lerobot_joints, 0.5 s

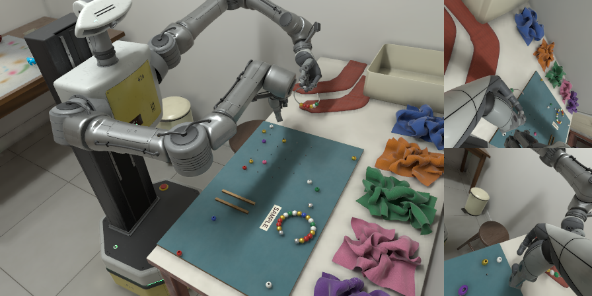R joints 90 20 -67 90 107 -59 -34, 541 215 68, 7 9 -99, -44 90 5, 10, tips 17 32 122, 18 70 124, 7 47 80, -11 43 71. L joints 84 95 -85 110 143 -41 80, 603 308 139, 1 -98 -17, -58 -14 80, 1, tips 17 -39 134, 17 -63 135, 7 -49 68, -11 -47 60. Torso joints 512. Camera 888 -717 786, -41 64 -65, 89 45 -11
{"right_j1.pos": 90.2, "right_j2.pos": 20.2, "right_j3.pos": -66.5, "right_j4.pos": 89.9, "right_j5.pos": 107.2, "right_j6.pos": -59.2, "right_j7.pos": -34.4, "right_grip.pos": 10, "right_thumb_x.pos": 16.6, "right_thumb_y.pos": 31.8, "right_thumb_z.pos": 122.4, "right_index_x.pos": 17.9, "right_index_y.pos": 69.5, "right_index_z.pos": 123.5, "right_middle_x.pos": 7.2, "right_middle_y.pos": 46.6, "right_middle_z.pos": 80.1, "right_ring_x.pos": -10.6, "right_ring_y.pos": 43.4, "right_ring_z.pos": 70.9, "left_j1.pos": 84.1, "left_j2.pos": 94.8, "left_j3.pos": -84.5, "left_j4.pos": 109.5, "left_j5.pos": 142.7, "left_j6.pos": -41.2, "left_j7.pos": 79.7, "left_grip.pos": 1, "left_thumb_x.pos": 16.6, "left_thumb_y.pos": -38.6, "left_thumb_z.pos": 134.0, "left_index_x.pos": 17.2, "left_index_y.pos": -63.1, "left_index_z.pos": 135.4, "left_middle_x.pos": 7.1, "left_middle_y.pos": -49.1, "left_middle_z.pos": 67.5, "left_ring_x.pos": -11.1, "left_ring_y.pos": -46.9, "left_ring_z.pos": 60.4, "t1.pos": 511.7}

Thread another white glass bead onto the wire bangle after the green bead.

{"right_j1.pos": 90.7, "right_j2.pos": 15.9, "right_j3.pos": -64.9, "right_j4.pos": 82.7, "right_j5.pos": 115.7, "right_j6.pos": -69.9, "right_j7.pos": -46.2, "right_grip.pos": 10, "right_thumb_x.pos": 16.7, "right_thumb_y.pos": 31.6, "right_thumb_z.pos": 122.4, "right_index_x.pos": 18.0, "right_index_y.pos": 70.1, "right_index_z.pos": 123.2, "right_middle_x.pos": 7.1, "right_middle_y.pos": 46.7, "right_middle_z.pos": 80.3, "right_ring_x.pos": -10.6, "right_ring_y.pos": 43.2, "right_ring_z.pos": 70.6, "left_j1.pos": 84.4, "left_j2.pos": 94.9, "left_j3.pos": -84.5, "left_j4.pos": 109.6, "left_j5.pos": 142.6, "left_j6.pos": -41.4, "left_j7.pos": 80.0, "left_grip.pos": 0, "left_thumb_x.pos": 23.6, "left_thumb_y.pos": -53.7, "left_thumb_z.pos": 128.8, "left_index_x.pos": 20.0, "left_index_y.pos": -46.2, "left_index_z.pos": 128.4, "left_middle_x.pos": 7.0, "left_middle_y.pos": -49.2, "left_middle_z.pos": 67.5, "left_ring_x.pos": -11.1, "left_ring_y.pos": -47.0, "left_ring_z.pos": 60.4, "t1.pos": 509.4}
